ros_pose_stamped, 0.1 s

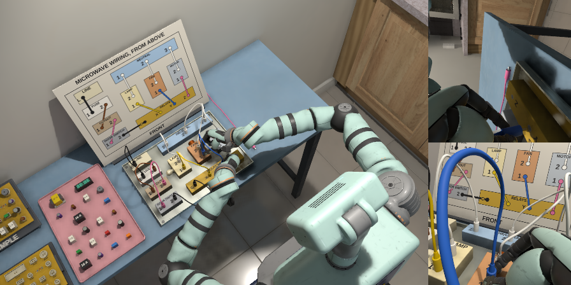R 585 24 68, 4 63 -78, 100 -4 2, 1, tips 13 30 104, 13 50 105, 5 37 54. L 510 0 68, 64 10 -77, -17 98 -2, 2, tips 13 -29 104, 14 -48 105, 6 -38 52. Base. Camera 10 303 1289, 42 -23 -88, -58 -81 -6
right_pose: {position: {x: 0.5847, y: 0.0242, z: 0.0676}, orientation: {x: -0.676, y: -0.656, z: -0.248, w: 0.225}}
right_gripper: {position: 0.0010}
right_thumb: {thumb_x: 0.0130, thumb_y: 0.0303, thumb_z: 0.1039}
right_index: {index_x: 0.0131, index_y: 0.0503, index_z: 0.1053}
right_middle: {middle_x: 0.0053, middle_y: 0.0374, middle_z: 0.0540}
left_pose: {position: {x: 0.5097, y: 0.0004, z: 0.0683}, orientation: {x: -0.085, y: 0.936, z: 0.022, w: 0.342}}
left_gripper: {position: 0.0019}
left_thumb: {thumb_x: 0.0132, thumb_y: -0.0288, thumb_z: 0.1042}
left_index: {index_x: 0.0140, index_y: -0.0482, index_z: 0.1054}
left_middle: {middle_x: 0.0057, middle_y: -0.0383, middle_z: 0.0525}
base: {forward: 0.0000, left: 0.0000, turn_left: 0.000}

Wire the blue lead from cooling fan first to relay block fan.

right_pose: {position: {x: 0.5848, y: 0.0244, z: 0.0673}, orientation: {x: -0.676, y: -0.657, z: -0.249, w: 0.224}}
right_gripper: {position: 0.0000}
right_thumb: {thumb_x: 0.0134, thumb_y: 0.0362, thumb_z: 0.1020}
right_index: {index_x: 0.0136, index_y: 0.0443, index_z: 0.1032}
right_middle: {middle_x: 0.0053, middle_y: 0.0374, middle_z: 0.0536}
left_pose: {position: {x: 0.5096, y: 0.0003, z: 0.0684}, orientation: {x: -0.085, y: 0.937, z: 0.021, w: 0.339}}
left_gripper: {position: 0.0000}
left_thumb: {thumb_x: 0.0138, thumb_y: -0.0388, thumb_z: 0.1012}
left_index: {index_x: 0.0152, index_y: -0.0378, index_z: 0.1017}
left_middle: {middle_x: 0.0057, middle_y: -0.0383, middle_z: 0.0523}
base: {forward: -0.0001, left: 0.0002, turn_left: 0.000}
